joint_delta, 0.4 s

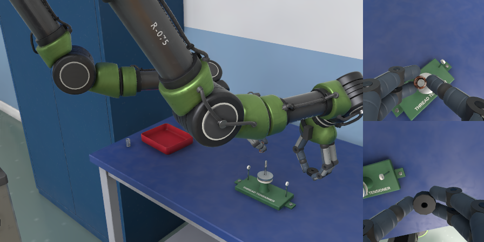R joints 16 23 68 39 -98 81, 589 -296 148, 0 0 -100, -6 -100 0, 17, tips 0 -18 145, 12 16 146, -12 16 146. L joints -26 17 69 53 -68 49, 586 -136 157, 49 -40 -77, -63 -78 1, 8, tips 0 11 145, 12 -12 146, -12 -14 147. Torso joints 816. Base. Camera -198 -751 708, 57 69 -44, 76 -65 -3

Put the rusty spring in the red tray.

R500500500500500500485t500511496i500492497m500492497 L578416616479497572492t500496499i500502499m500504498 B500500500
